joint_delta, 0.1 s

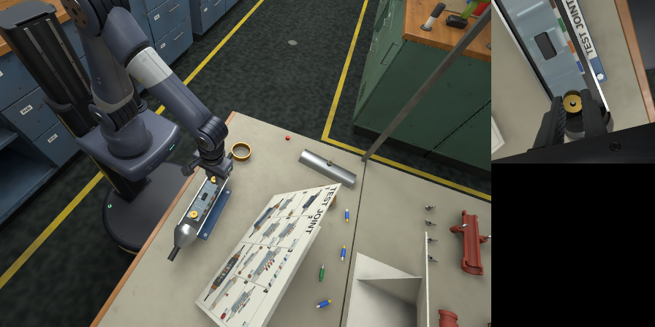R joints -1 25 102 0 53 -90, 439 10 105, 1 0 -100, -100 -1 -1, 20. Torso joints 455. Base. Camera 680 -304 785, -23 51 -83, 86 51 8

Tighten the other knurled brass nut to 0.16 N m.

R501503497502506772480 B500500500
